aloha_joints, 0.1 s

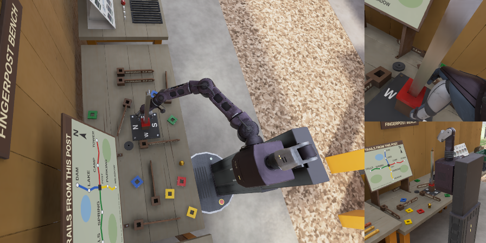R joints 65 70 -101 66 142 -23 -36, 504 -433 102, 3 29 -96, 100 -2 3, 66, tips 12 0 105, 19 78 105, 5 79 105, -8 34 55, -18 33 50. Torso joints 661. Base. Camera 609 38 1303, -26 -32 -91, -96 19 20
[1.138, 1.222, -1.755, 1.146, 2.475, -0.404, -0.622, 0.82, 0.012, 0.000, 0.105, 0.019, 0.078, 0.105, 0.005, 0.079, 0.105, -0.008, 0.034, 0.055, -0.018, 0.033, 0.050, 0.661, 0.000, 0.000, 0.000]

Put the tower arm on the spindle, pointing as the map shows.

[1.196, 1.255, -1.780, 1.139, 2.422, -0.450, -0.555, 0.82, 0.013, -0.001, 0.105, 0.020, 0.078, 0.105, 0.005, 0.079, 0.105, -0.008, 0.034, 0.055, -0.018, 0.033, 0.050, 0.661, 0.000, 0.000, 0.000]
